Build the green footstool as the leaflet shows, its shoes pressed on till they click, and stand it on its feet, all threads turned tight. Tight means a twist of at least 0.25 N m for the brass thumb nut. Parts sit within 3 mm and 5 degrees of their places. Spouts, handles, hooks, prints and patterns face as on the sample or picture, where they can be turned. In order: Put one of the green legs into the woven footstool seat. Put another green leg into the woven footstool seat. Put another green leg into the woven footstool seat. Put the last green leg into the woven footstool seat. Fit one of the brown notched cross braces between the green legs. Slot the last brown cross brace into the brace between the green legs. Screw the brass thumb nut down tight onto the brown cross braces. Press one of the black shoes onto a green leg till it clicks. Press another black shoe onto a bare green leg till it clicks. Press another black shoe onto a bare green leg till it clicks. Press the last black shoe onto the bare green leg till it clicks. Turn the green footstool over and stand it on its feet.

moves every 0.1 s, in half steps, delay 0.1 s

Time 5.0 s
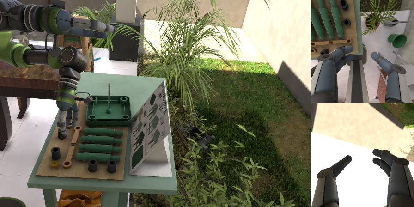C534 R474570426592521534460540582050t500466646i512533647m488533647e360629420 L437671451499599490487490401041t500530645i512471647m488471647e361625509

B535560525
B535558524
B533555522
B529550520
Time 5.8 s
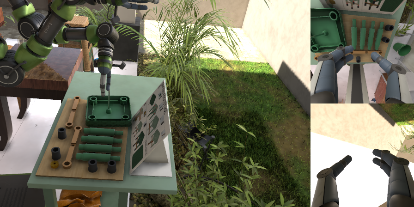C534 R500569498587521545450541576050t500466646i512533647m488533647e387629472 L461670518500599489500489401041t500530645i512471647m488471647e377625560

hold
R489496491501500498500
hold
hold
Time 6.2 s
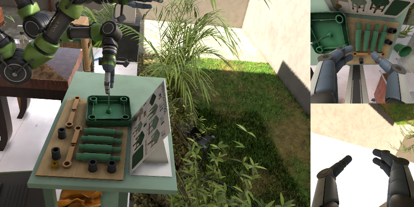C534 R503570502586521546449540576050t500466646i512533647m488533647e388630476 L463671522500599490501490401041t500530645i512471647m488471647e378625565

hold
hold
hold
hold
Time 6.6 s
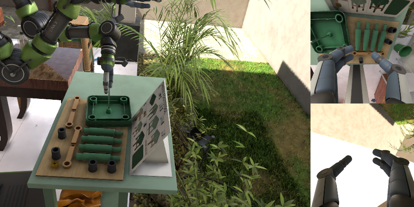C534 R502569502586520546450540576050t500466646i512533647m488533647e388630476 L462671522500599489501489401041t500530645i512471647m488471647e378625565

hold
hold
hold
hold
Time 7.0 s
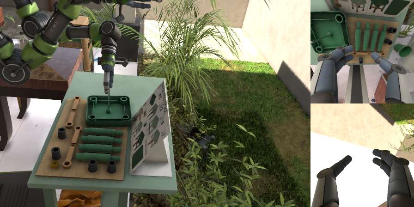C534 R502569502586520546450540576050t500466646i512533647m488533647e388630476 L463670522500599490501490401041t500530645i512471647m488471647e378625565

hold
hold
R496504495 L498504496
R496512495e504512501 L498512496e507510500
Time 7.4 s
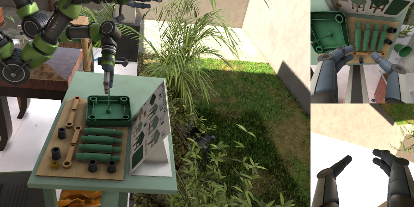C534 R502570502586521546449540576050t500466646i512533647m488533647e388630476 L463671522500599490501490401041t500530645i512471647m488471647e378625565

R496526495e504526501 L497526498e507524500
R498540496e506540502 L497540498e507540500
R499554497e504550501 L498554499e507548500
R499566497e497558501 L499566497e507552500
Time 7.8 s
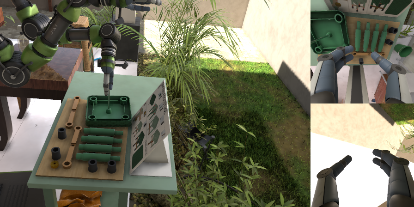C534 R502573502586520546450540576050t500466646i512533647m488533647e388633476 L462674522500599490501490401041t500530645i512471647m488471647e378628565

R498570496e496560499 L498568496e506554499
R496566495e497560501 L497564498e506554499
R496560495e502558501 L497560498e504554501
R497556498e506556502 L497556498e507554500
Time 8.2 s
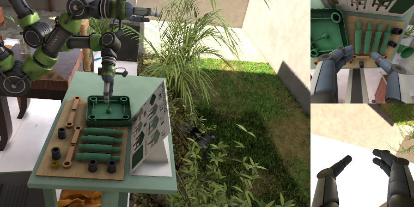C534 R502583502586521546449540576050t500466646i512533647m488533647e387642476 L463684522500599490501490401041t500530645i512471647m488471647e378637565

R497556498e506556502 L498556499e507554500
R498558499e506556502 L498558499e507554500
R498556496e506556502 L499556497e507554500
R498556496e504556501 L498558496e507554500
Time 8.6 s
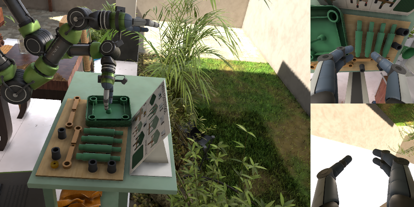C534 R502592502586520546450540576050t500466646i512533647m488533647e387651476 L463693522500599490501490401041t500530645i512471647m488471647e378646565

R498556496e504556501 L498558496e507554500
R498554496e506556502 L497554498e506554499
R498558496e504556501 L497558498e507554500
R498556496e504556501 L498556499e507554500
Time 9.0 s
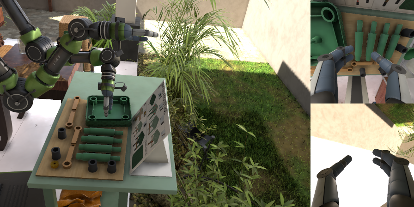C534 R502601502586520546450540576050t500466646i512533647m488533647e387660476 L463702522500599490501490401041t500530645i512471647m488471647e378655565

R498558496e504556501 L498558499e507554500
R498556496e506556502 L498554499e507554500
R497556498e504556501 L498556499e507556500
R497556498e506556502 L497554498e507556500
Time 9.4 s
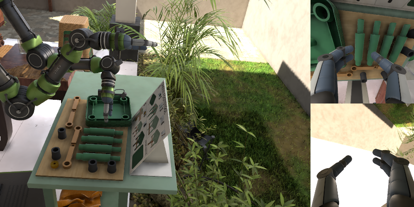C534 R502609502586520546450540576050t500466646i512533647m488533647e387669476 L463710522500599490501490401041t500530645i512471647m488471647e378664565

R497550498e511554502 L497550498e507556500
R498540496e512546503 L498540496e507548500
R498524496e512530503 Le507532500
L499512497
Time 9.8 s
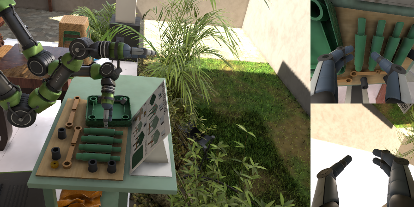C534 R502618502586520546450540576050t500466646i512533647m488533647e388677476 L462719522500599490501490401041t500530645i512471647m488471647e378673565

hold
hold
hold
L498508499
L498516499
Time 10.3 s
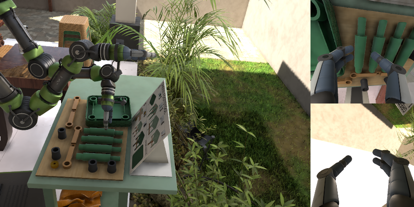C534 R502619502586520546450540576050t500466646i512533647m488533647e388679476 L462720522500599490501490401041t500530645i512471647m488471647e378675565

L497530501
L496542499
L494550501
L496552499
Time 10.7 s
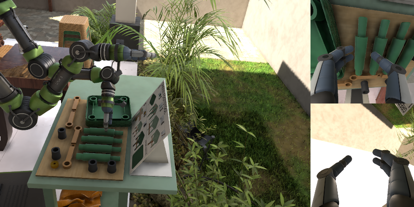C534 R502619502586520546450540576050t500466646i512533647m488533647e388679476 L462724522500599490501490401041t500530645i512471647m488471647e377675565

L496546499
L498536499t500496500i500505500m500505500
L498524499t500495500
Lt500495500i500505500m500505500
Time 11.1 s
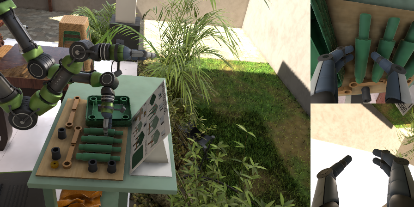C534 R502619502586520546450540576050t500466646i512533647m488533647e388679476 L462731522500599490501490401040t500529645i512472647m488472647e377675565

Lt500495500i500505500m500505500
Lt500501500i500505500m500505500
Lt500494499i500504499m500504499
Lt500482493i500513495m500513495
L498502496t500471487i500521492m500521492
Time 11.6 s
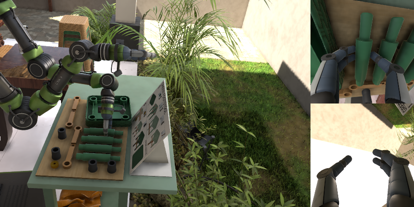C534 R502619502586520546450540576050t500466646i512533647m488533647e388679476 L462733523500599490501490401032t500526646i512477647m488478647e377675565

Lt500468485i500523491m500523491
Li500524491m500524491
Lt500470486i500524490m500524490
hold
hold
hold
L498502496
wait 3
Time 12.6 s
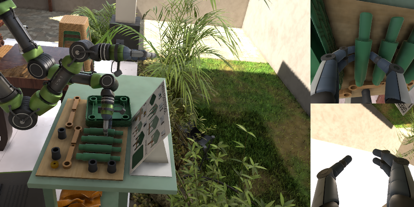C534 R502619502586520546450540576050t500466646i512533647m488533647e388679476 L462733522500599490501490401028t500523644i512478646m488478646e377675565

L499490497
L499478497499500497500
L506460502497498486500
L514444507494498472500
L525436517489498452500
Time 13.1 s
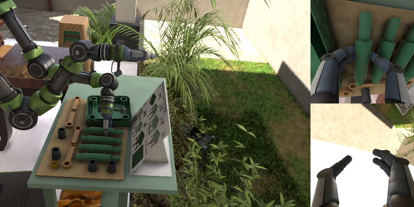C534 R502619502586521546449540576050t500466646i512533647m488533647e388680476 L463731522502599489501489401028t500523644i512478646m488478646e376676565

L532432524484498434500
L535432530481496420500
L537430534481494413500
L537428539484490408500
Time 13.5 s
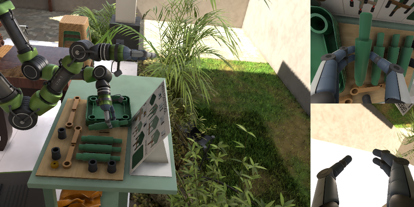C534 R502619502586520546449540576050t500466646i512533647m488533647e388680476 L468721525531593482498482402028t500523644i512478646m488478646e366681569

L533426541487488407500
L529428543494482407500
L525428545497478410500
L522436546505474412500
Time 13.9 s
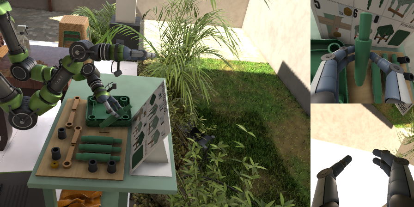C534 R502619502586520546449540576050t500466646i512533647m488533647e388679476 L475709531571566478493476403028t500523644i512478646m488478646e351686573

L520444549512468417500
L516458552523464424500
L514472552530460433500
L510488550532462447500
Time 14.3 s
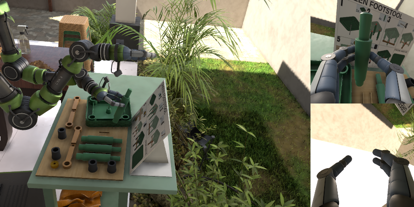C534 R502619502586520546449540576050t500466646i512533647m488533647e388679476 L479699539596529493498482402028t500523644i512478646m488478646e341687574

L507502543532466459500
L503512531527474474500
L501514520519482486500
L499510509
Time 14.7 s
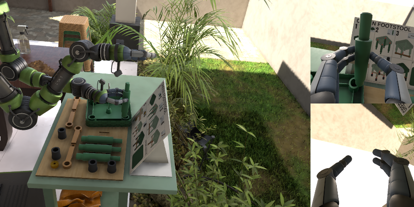C534 R502619502586520546450540576050t500466646i512533647m488533647e388679476 L481698547599504513513496401028t500523644i512478646m488478646e339688574

hold
hold
Lt500471487i500525490m500525490
L499498497
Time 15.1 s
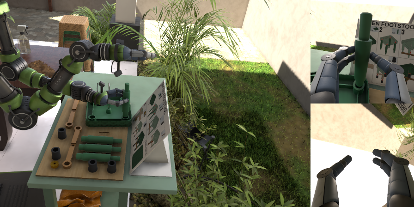C534 R502619502586520546450540576050t500466646i512533647m488533647e388679476 L481699548598500518518500402028t500523644i512478646m488478646e339688574

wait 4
L499496497
hold
hold
hold
L498500496501500498500
L497504498
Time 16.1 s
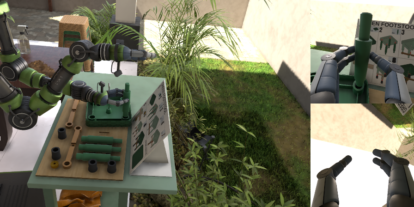C534 R502619502586520546450540576050t500466646i512533647m488533647e388679476 L481699548598500518518500402028t500523644i512478646m488478646e339688574

L497510498
L496516499503500499500
L497524501
L498528499
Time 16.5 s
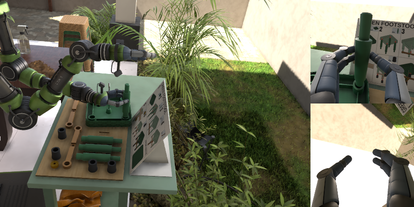C534 R502619502586520546450540576050t500466646i512533647m488533647e388679476 L481701548598500518518500402028t500523644i512478646m488478646e339688574

L498532499
L497540498500500500500
L497546498
L496552499
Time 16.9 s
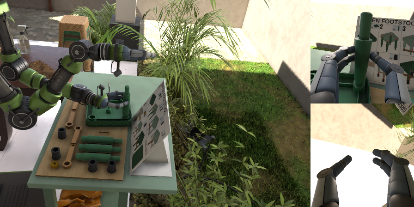C534 R502619502586520546450540576050t500466646i512533647m488533647e388679476 L481703548598498517517501402028t500523644i512478646m488478646e340687574

L497554501
L497550501
L497540501
L494532501
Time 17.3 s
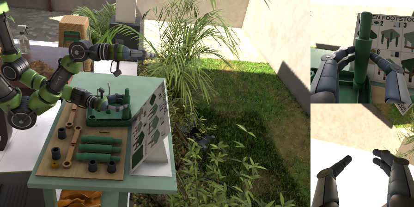C534 R501619502586520546450540576050t500466646i512533647m488533647e388679476 L481707548598497517517501402028t500523644i512478646m488478646e342687574

hold
hold
hold
L494526501
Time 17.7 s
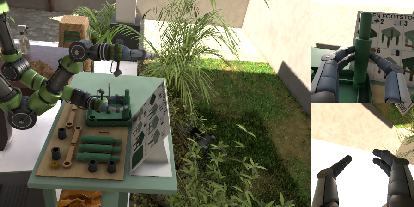C534 R501619502586520546450540576050t500466646i512533647m488533647e388679476 L481708548598497517517501402028t500523644i512478646m488478646e342687574

L494528501
L494532501
L494534501
L494534501
hold
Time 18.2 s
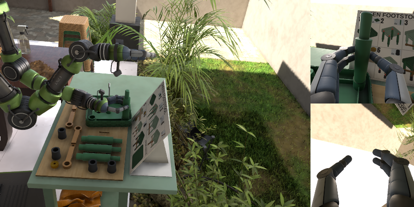C534 R501619502586520546450540576050t500466646i512533647m488533647e388679476 L481709548598497517517501401028t500523644i512478646m488478646e342687574

L494532501
hold
hold
hold
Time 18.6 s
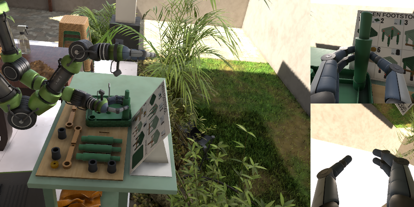C534 R501619502586520546450540576050t500466646i512533647m488533647e388679476 L482709548598497517517501402028t500523644i512478646m488478646e343687573

L494526501
L494520501t500477491i500519494m500519494
L494512501t500492497i500507498m500507498
L494504501t500501500i500499500m500499500
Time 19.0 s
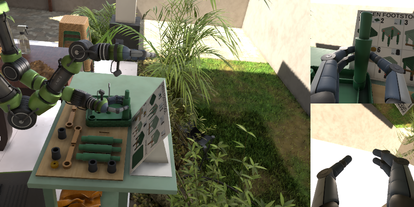C534 R501619502586520546450540576050t500466646i512533647m488533647e388679476 L481709548598497517517501402028t500523644i512478647m488478647e343687573

L493500500t500502500i500498500m500498500
L491496499t500503500i500497500m500497500
L483494496t500503500i500496500m500496500
L471494493t500507501i500493500m500493500
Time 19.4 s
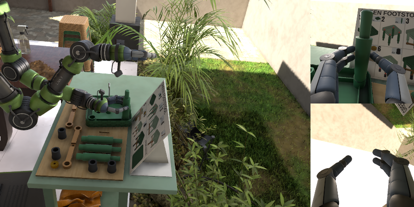C534 R502620502586521546449540576050t500466646i512533647m488533647e389680476 L481710548598499517517501402034t500527645i512475647m488475647e341688574

L456500487498504503500t500505501
L446506481494508506500
L444512473488516511500
L449518464483524518500
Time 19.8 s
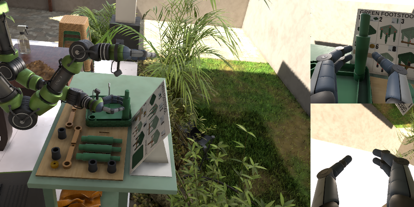C534 R502619502586520546450540576050t500466646i512533647m488533647e388679476 L475710546599502515515500401046t500532646i512469647m488469647e336688575

L460522455480530527500
L471522450477534535500i500501500m500501500
L481522445477536545500t500494499i500505499m500505499
L488520442480536552500t500498500i500503500m500502500
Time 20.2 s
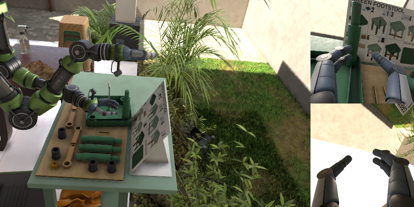C534 R502619502586520546450540576050t500466646i512533647m488533647e388679476 L469713540599516499501490401046t500532646i512469647m488469647e331688576

L490520438485534559500t500492498i500506499m500506499
L490520438489532564500t500501500i500499500m500500501
L489520437495528573500i500499500m500499500
L489518437499524578500
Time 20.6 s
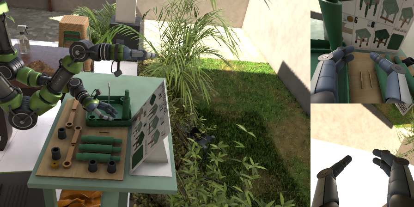C534 R502619502586520546450540576050t500466646i512533647m488533647e388679476 L467716531590539481488480403036t500527644i512473646m488473646e335688575

L485514435504518584500m500499500
L484512434510512590500
L480508432516506592500
L479504434519502591500
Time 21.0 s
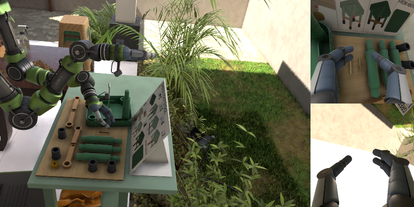C534 R502619502586520546450540576050t500466646i512533647m488533647e388679476 L465720520558576473487475404041t500530645i512472646m488471647e348686572

L477502437523498589500
L478498442524494583500
L480496453523494568500
L484496466517494550500
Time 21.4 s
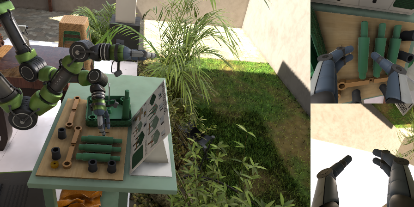C534 R502619502586520546450540576050t500466646i512533647m488533647e388679476 L461721511518597483498483401041t500530645i512472646m488471647e367680565

L487498480511498531500
hold
hold
L498498496
